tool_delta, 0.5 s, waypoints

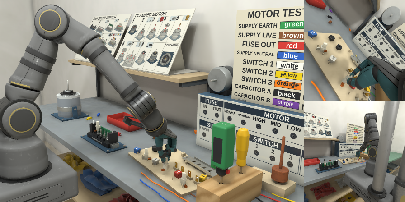R 43 379 834, 0 100 0, 74 0 67, 0, tips 13 30 105, 14 47 106, 6 37 58. Base. Camera 442, 0 23 97, 100 0 0

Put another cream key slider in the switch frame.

R608503434499500503501t502511496i501488496m500500496 B500500500
